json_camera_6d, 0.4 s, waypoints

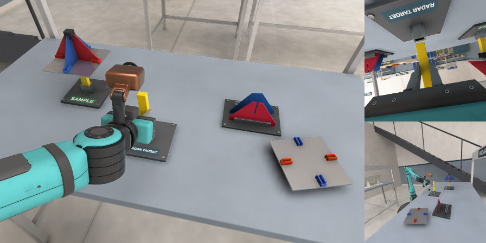R -101 -22 626, 19 -36 91, -98 -15 14, 22. Base. Camera 557, 1 -69 -72
{"arm": {"position": [-0.101, -0.022, 0.626], "rotation": [-0.091, 0.921, 0.379, -0.978, -0.154, 0.141], "gripper": 0.022}, "base": [0.000, 0.000, 0.000]}

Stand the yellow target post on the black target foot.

{"arm": {"position": [-0.102, -0.018, 0.633], "rotation": [-0.093, 0.919, 0.382, -0.980, -0.153, 0.130], "gripper": 0.000}, "base": [0.000, 0.000, 0.000]}
